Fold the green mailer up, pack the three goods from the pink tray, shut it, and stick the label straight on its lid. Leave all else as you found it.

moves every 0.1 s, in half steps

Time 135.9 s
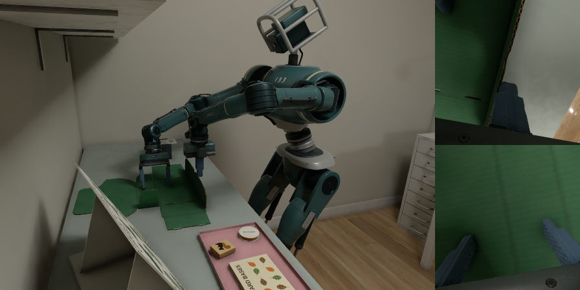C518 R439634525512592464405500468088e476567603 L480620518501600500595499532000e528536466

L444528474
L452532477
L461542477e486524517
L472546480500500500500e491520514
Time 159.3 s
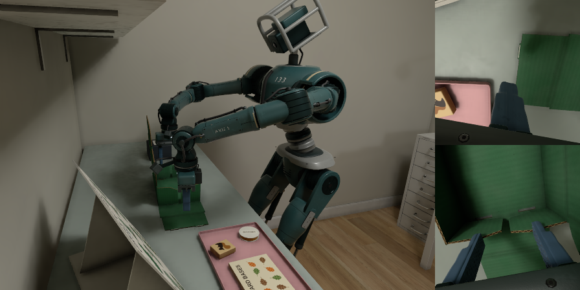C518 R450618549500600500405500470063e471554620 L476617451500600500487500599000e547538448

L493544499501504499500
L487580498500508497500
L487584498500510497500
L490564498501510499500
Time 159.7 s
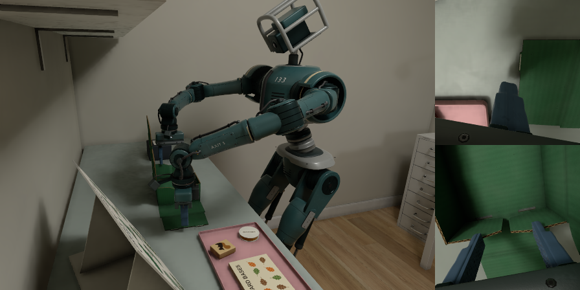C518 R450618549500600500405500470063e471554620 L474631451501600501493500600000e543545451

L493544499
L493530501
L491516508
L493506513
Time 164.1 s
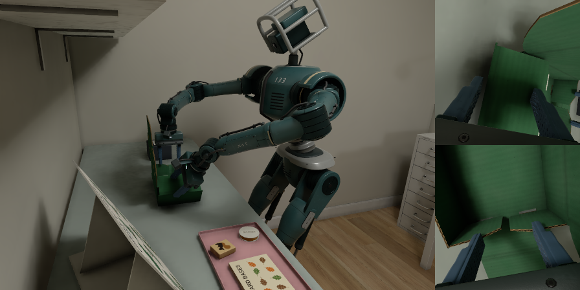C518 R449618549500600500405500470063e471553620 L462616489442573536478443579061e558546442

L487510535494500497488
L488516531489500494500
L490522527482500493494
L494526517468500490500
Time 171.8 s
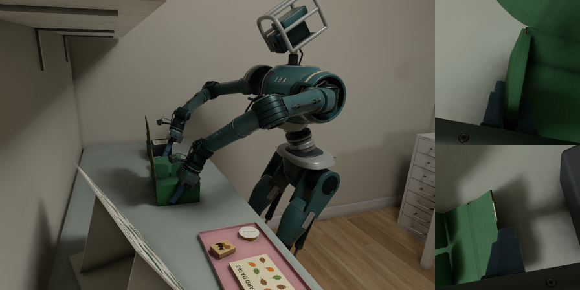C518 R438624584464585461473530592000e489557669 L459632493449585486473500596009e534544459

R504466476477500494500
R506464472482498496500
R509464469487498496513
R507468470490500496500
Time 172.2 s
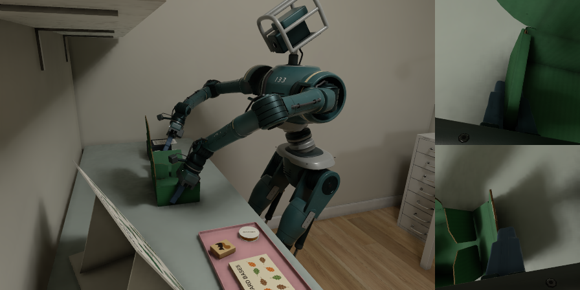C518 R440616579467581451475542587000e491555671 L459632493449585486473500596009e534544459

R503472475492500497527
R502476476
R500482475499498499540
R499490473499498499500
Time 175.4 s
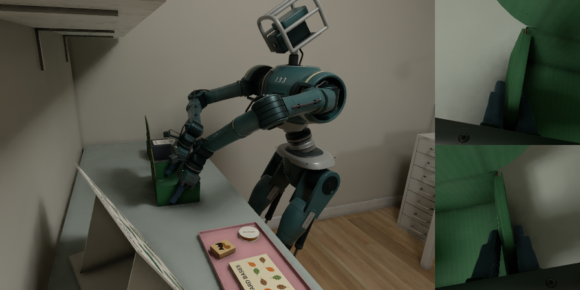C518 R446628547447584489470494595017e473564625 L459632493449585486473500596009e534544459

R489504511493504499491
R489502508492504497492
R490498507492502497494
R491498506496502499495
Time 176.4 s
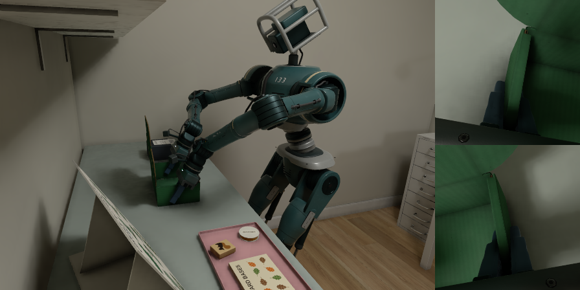C518 R445628548448584485472500596009e474565628 L459632493449585486473500596009e534544459

R491508506496498499505
R491518506e501500510
R491530506499500499500
R493540507
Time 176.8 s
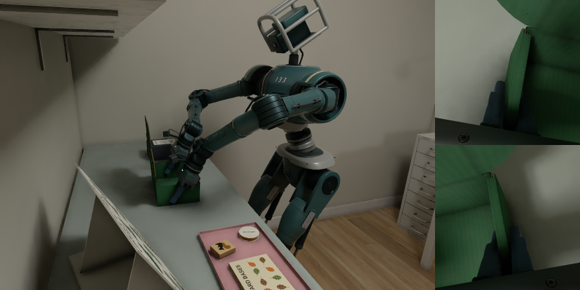C518 R445629548447583485472500596010e474564628 L459632493449585486473500596009e534544459

R493546507500498497500
R494548506
R494540506
hold
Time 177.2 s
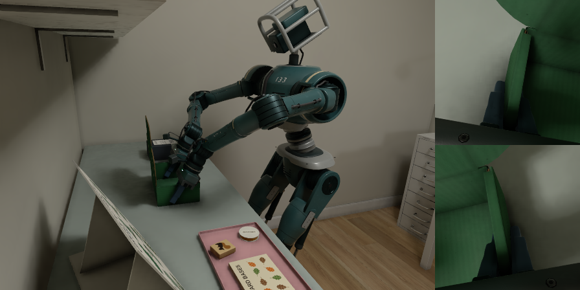C518 R445631548447584485472499596010e474566627 L459632493449585486473500596009e533544459

hold
R494530506499498499516 L497530494499500504517
R494524506 L496524496
R494512506 L496512496499498504500
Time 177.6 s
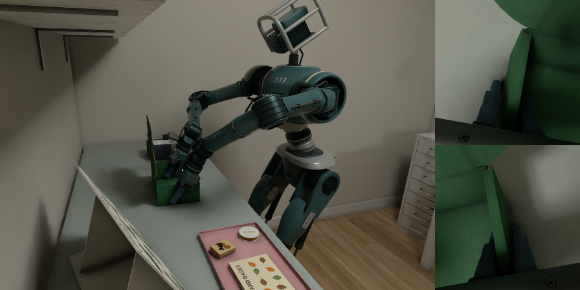C518 R445632548448584485472499596020e474566628 L459632493449585485473500596023e534544459

R496494507e503504509 L499496499e501494499
R507460510e496478518 L510462502e511472489
R525426512e491460523 L525424509e523452478
R537406512e493456521 L538404510500498503500e531442475
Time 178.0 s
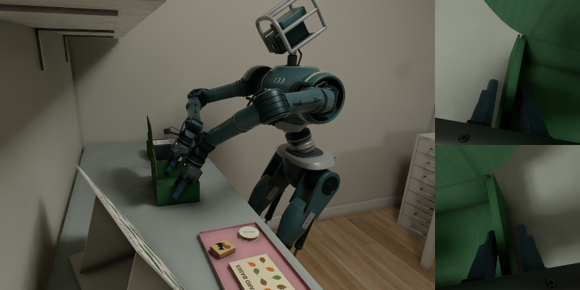C518 R447623549448584485471500596026e473562631 L461623494448584485472500596026e536538457

R537408512500496500514e494458523 L540412509500500497540e531444478
R518426513499478496500e501460541 L527446493504508479540e524452487
R500448514497456491500e509464567 L519478470509514460540
R486462525496444487500e519468582 L519492439510518451540
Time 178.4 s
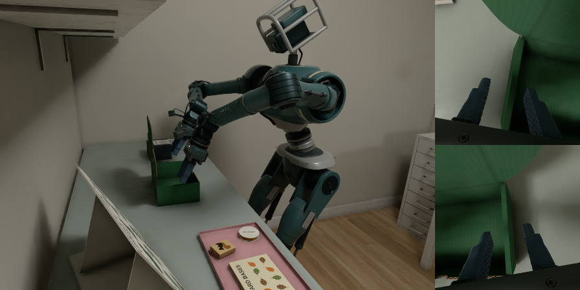C518 R452607552454586476456502590040e473553640 L468610491460591489477502597049e542527453

R480468534496440487500e525470579 L525496414510522445540
R473470538496440487500 L528498403510526448540
R470474541497438489500 L532500401510530456540
R467478538497438489500 L538502404504540473534
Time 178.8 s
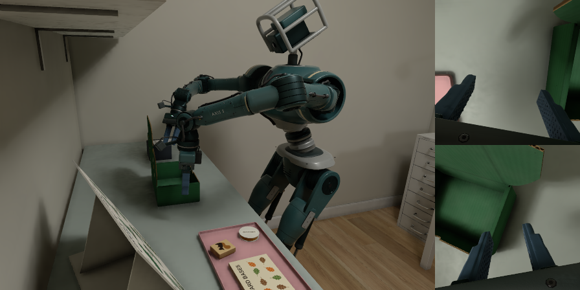C518 R447600560480588458421511561040e479547655 L474610470496600499495501600085e545530451

R469480531494440489500 L540502407502550490500
R469482522490440496500 L546504404501554499500e554508467
R466486514483442506500 L553506403501554501500e563502467
R458488505477444511500 L562506403499554501500
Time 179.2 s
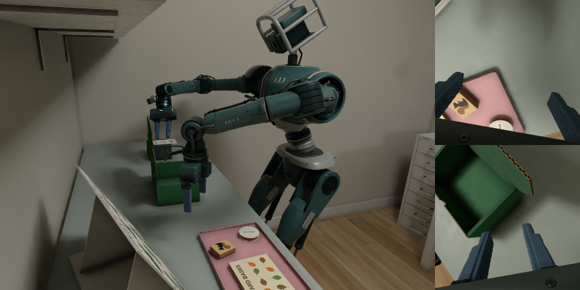C518 R439596565505585447403518519040e479549656 L484610449500600501534499594110e556532444

R449488500473446515500 L567508403499554501500
R441492494472446517500 L574510402500554500500
R439494492473450515500 L580510399500554500500e571514478
R462498493483470508500 L587512398500554500500e571508484
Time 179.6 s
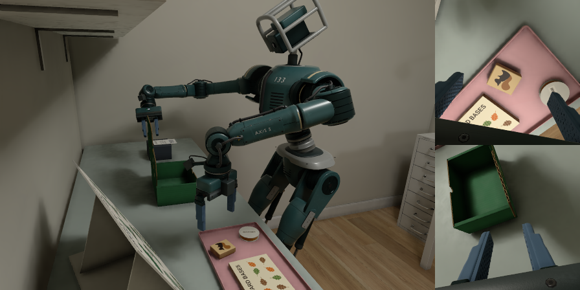C518 R427593564522573435403508476040e475554645 L501612427500600500569500573110e572535438

R486500497496490504500 L591514396500554500500
L597512393501554501500
L594514399501552501500
L557510438499532501500
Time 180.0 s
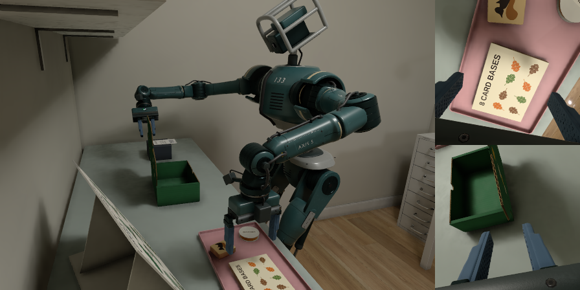C518 R425593564524572435404506472040e474555642 L522615403500600501592500540110e587539436

L519504482
hold
hold
L499500499
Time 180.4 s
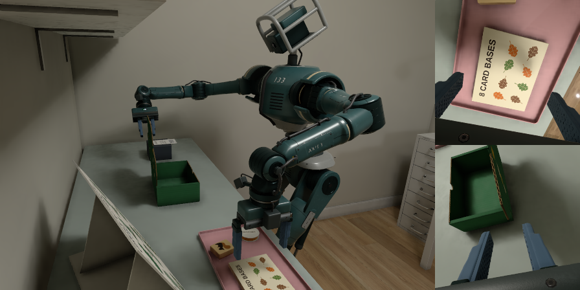C518 R425593564523572435404506472040e474554642 L524615401500600500593500536110e588539436

hold
R501500501
R504500501
hold
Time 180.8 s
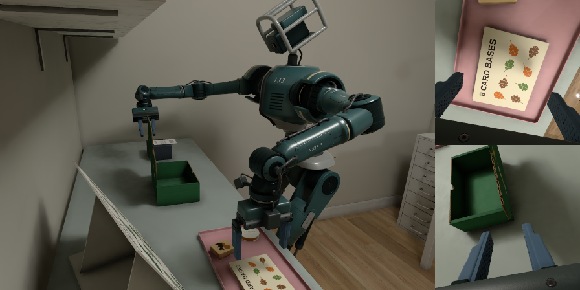C518 R426593564523572435404506472040e474555643 L524615401500600500593500536110e588539436

R500500500
hold
hold
L499530496503502492500
L499560493506504483500
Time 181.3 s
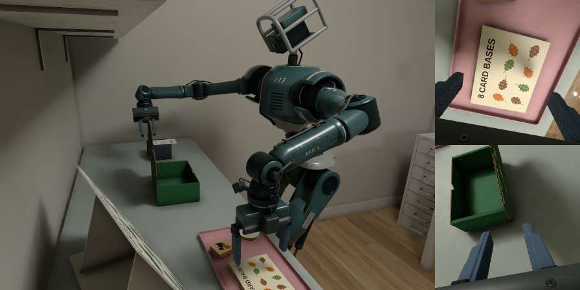C518 R426593564523572435404505472040e474555643 L524619400504600502594495535110e585540436

L497566494506504483500e433520506
L497554497503502489500e445520507
L500540497e467518504
L503532500501500499500
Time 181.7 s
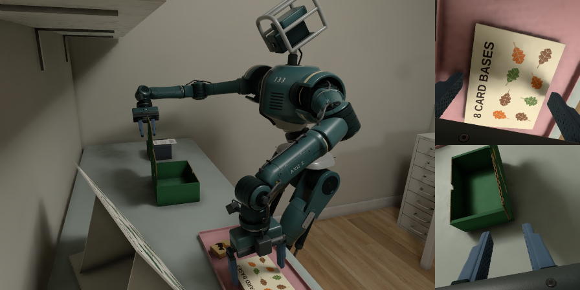C518 R426593564523572435404506472040e474554643 L524631400512599504593488534110e574544437

R500500500 L508518503
L514508506
L513504504497500506500
L506508500494500511500
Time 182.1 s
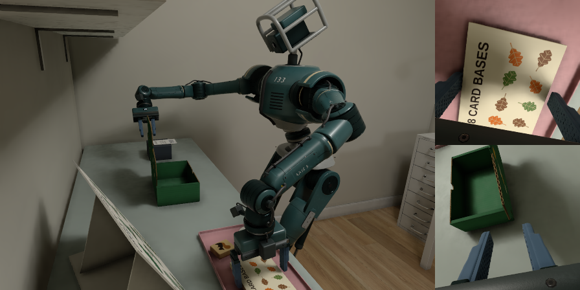C518 R426593564523572435404506472040e474554643 L526633401509600503594491534110e577545437

L501510499494500514500
L500508500496500516500
hold
hold
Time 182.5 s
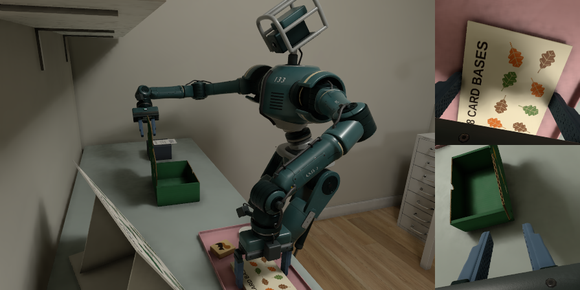C518 R426593564523572435404506472040e474554643 L526634400500600500594500534110e583545436

L499500501
L500500500500500500492
L500500500
hold
hold
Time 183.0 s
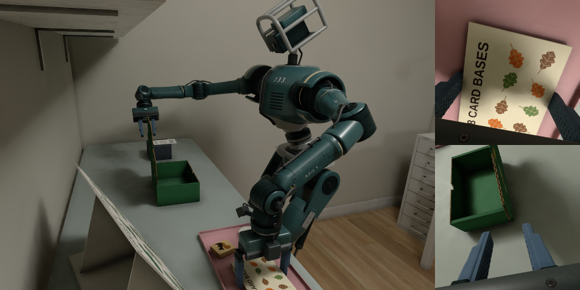C518 R426593564523572435404506472040e474554643 L526634401500600500594500534107e583545436

L500484500
L500454500
L497448500
L499472501
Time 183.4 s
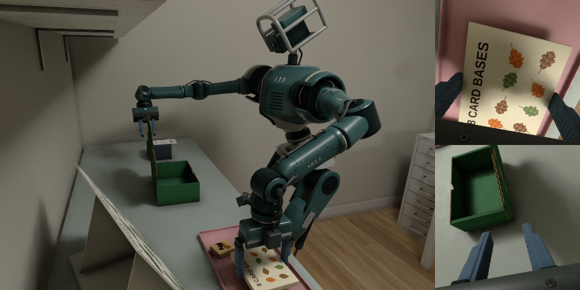C518 R426593564523572435404506472040e474554643 L526626401500600500594500534107e586542436

hold
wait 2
L500500500
hold
L503498500
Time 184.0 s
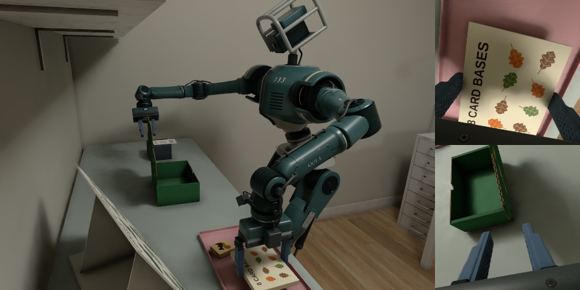C518 R426593564523572435404506472040e474554643 L526626401500600500594500534107e586542436

hold
L501498499
hold
hold
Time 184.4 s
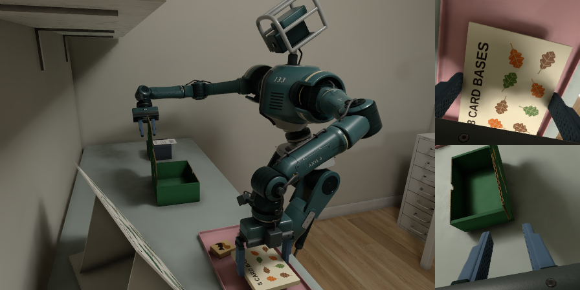C518 R426593564523572435404506472040e474554643 L526626400500600500594500534107e586542436

L471478539
L443456579500502500500e489476503
L430450594e475470503
L430456594500502500500
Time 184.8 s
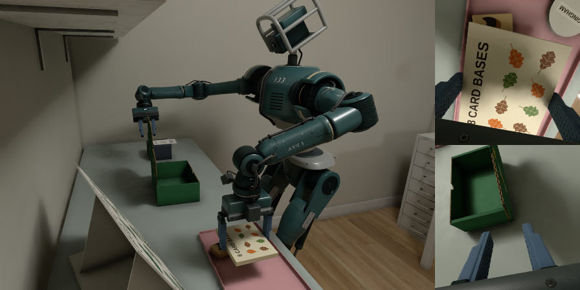C518 R426593564523572435404506472040e474555643 L514617417500600500594500533107e584538436

L428466596500504500500
L426474595
L419480597500502500500
L414484598500502503500e422486521
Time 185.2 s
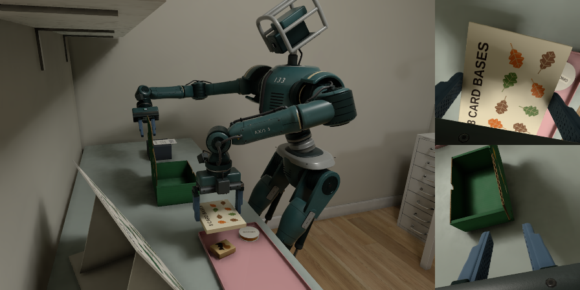C518 R426593564523572435404506472040e474554643 L497612438500600500595500531107e571535438

L413486600500502503500e421484528
L417488601500502503500e416486535
L424490603500504503500
L434492604
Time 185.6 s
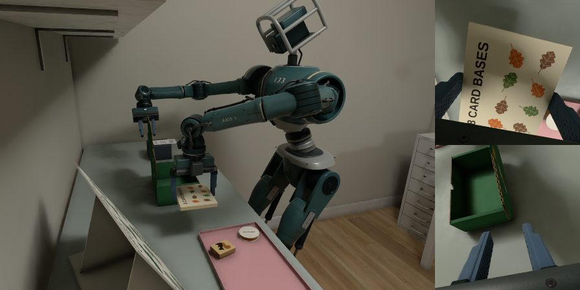C518 R426593564523572435404506472040e474555643 L479610461498600500596502529107e553533445

L450496608499502501500
L461498611e437492545
L464500614e437494550
L464500614e437498556
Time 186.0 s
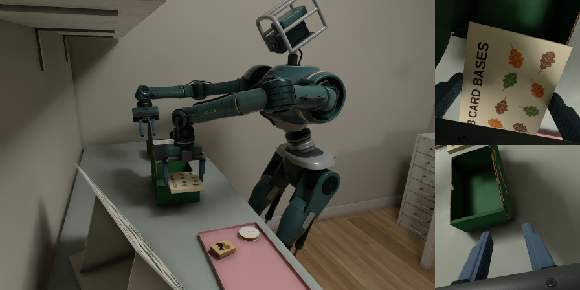C518 R426593564523572435404506472040e474554643 L470610486498600499596503528107e538532455

L465502613e441498560
L466500609
L469500600499500501500
L472504589
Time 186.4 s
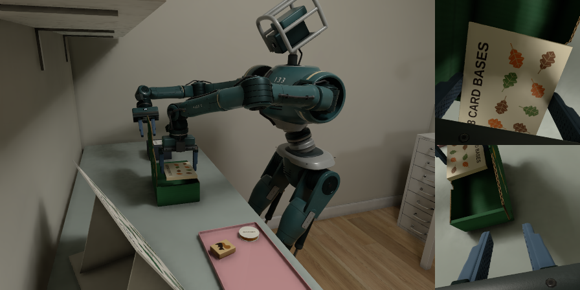C518 R426593564523572435404506472040e474554643 L463610510497600498596503528107e526532469

L471516576500500500500
L470530563501500499500e464528560
L477544539501500499500e476528546
L487552515501500499500
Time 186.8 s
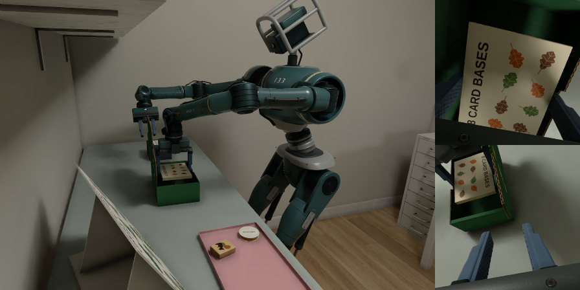C518 R426593564523572435404506472040e474555643 L457618521499600499596502528107e518538482

L494554503501500499500
L499552501501500499500
L499548499
L499542499
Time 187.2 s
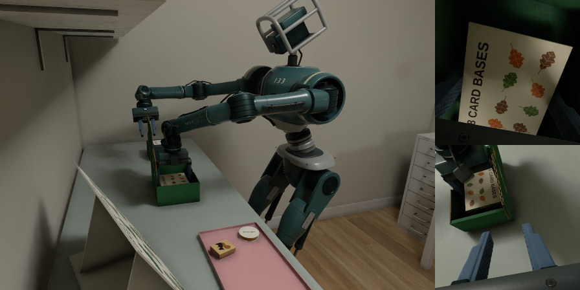C518 R426593564523572435404506472040e474555643 L457629521500600500596500529107e517546485

L500532500
L500524500
L500518500
L501514499
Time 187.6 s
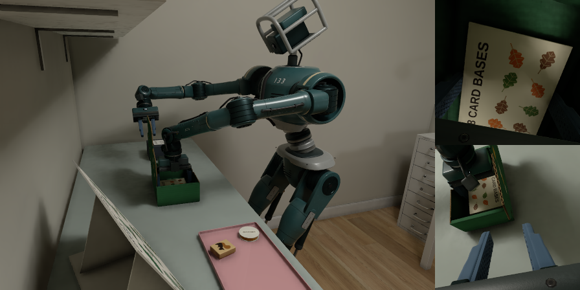C518 R426593564523572435404506472040e474555643 L457634522500600500596500528107e517550486

L500506500
L500502500499500499500
L500502500e499494507
hold
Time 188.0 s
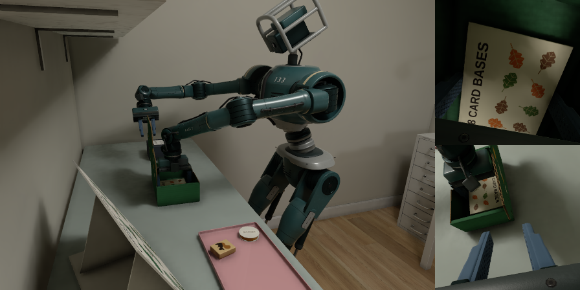C518 R426593564523572435404506472040e474554643 L457634521500600500596500528107e517550486

hold
L500502500500500500510
hold
L500498500
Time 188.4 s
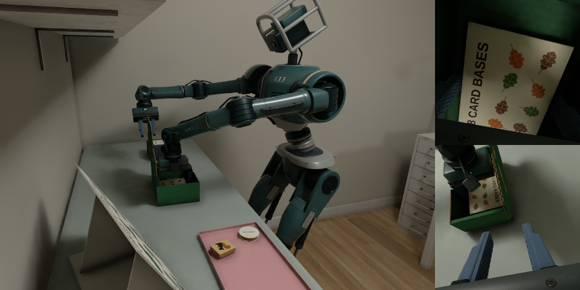C518 R426593564523572435404506472040e475554643 L457635521500600500596500528110e517550487

L497468500
L494434497
L503406494500500503500
L514398489499498504470e516430462
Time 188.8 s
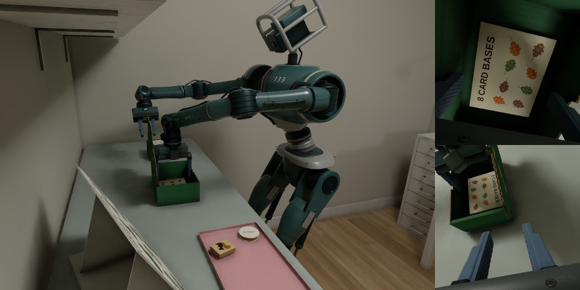C518 R426593564523572435404506472040e474554643 L457619521498600500596502529109e518542483

L519424473500496503500e522442459
L522462451500494500500e527466454
L528484420501492499500e537482438
L535492393501492499500e549492424
